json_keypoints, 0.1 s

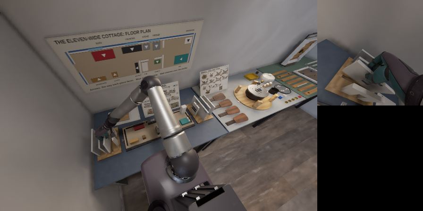R 442 399 167, 0 11 -99, 0 99 11, 6, tips 14 33 125, 22 55 126, 3 54 124, -10 40 66, -21 39 60. Base. Camera 14 128 943, 58 -23 -78, -36 -93 0
{"arm": {"points": [442.4, 385.3, 286.5, 442.3, 385.5, 165.7, 442.2, 411.6, 168.6], "thumb": [14.1, 33.4, 125.5], "index": [21.7, 55.3, 126.0], "middle": [3.3, 53.8, 124.5], "ring": [-9.9, 40.2, 66.3], "little": [-21.1, 39.1, 59.7]}, "base": [0.0, 0.0, 0.000]}

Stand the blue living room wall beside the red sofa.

{"arm": {"points": [440.9, 385.1, 347.0, 441.3, 388.1, 226.6, 442.6, 408.0, 228.7], "thumb": [14.1, 54.3, 117.7], "index": [20.6, 45.0, 122.2], "middle": [4.9, 45.9, 119.8], "little": [-20.9, 39.2, 59.7]}, "base": [-0.1, 0.0, 0.000]}
